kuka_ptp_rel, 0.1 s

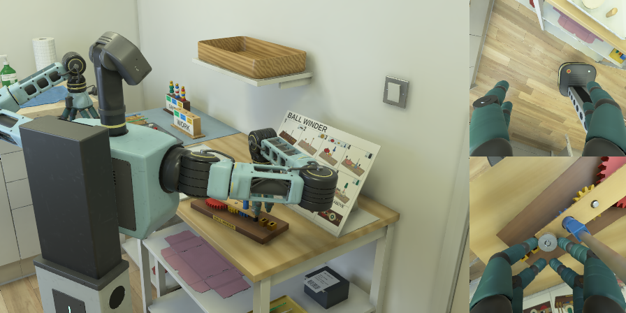R joints 73 67 -76 123 -97 92 -161, 399 -246 871, 1 -1 -100, 81 59 0, 27, tips 18 -22 131, 19 21 131, -19 10 131, -19 -10 131. L joints 80 96 -48 128 -68 114 -54, 302 370 1046, 0 0 -100, 0 -100 0, 112, tips 19 66 131, 19 -66 131, -19 -66 131, -19 66 131. Torso joints 626. Base. Camera -819 -806 1620, 81 43 -40, 47 -88 0

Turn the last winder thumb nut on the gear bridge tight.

R: GRIP(27.6)
R: SET_index({index_x 0.0, index_y 1.5, index_z 0.4})
R: SET_middle({middle_x 0.0, middle_y -1.7, middle_z 0.0})
R: SET_ring({ring_x 0.0, ring_y 1.7, ring_z 0.0})
